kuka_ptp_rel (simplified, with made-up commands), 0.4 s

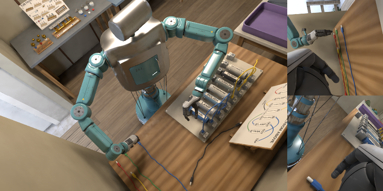R joints 81 48 -98 68 127 -73 -102, 471 -285 85, 0 0 -100, -35 94 0, 18, tips 15 24 124, 15 70 125, 7 44 74. L joints 83 51 -101 109 64 -13 -50, 523 100 167, 75 -19 -63, 23 97 -2, 18, tips 15 -24 125, 16 -70 125, 6 -44 74. Torso joints 358. Base. Camera 795 -135 1147, -50 4 -87, 42 89 -20

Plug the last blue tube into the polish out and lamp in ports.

R: PTP_REL {A1 -3.27, A2 -1.94, A3 0.17, A4 -0.88, A5 -0.99, A6 2.96, A7 0.16}
R: GRIP(17.9)
L: PTP_REL {A1 0.03, A2 0.00, A3 -0.05, A4 -0.03, A5 0.07, A6 0.04, A7 -0.05}
L: GRIP(17.6)
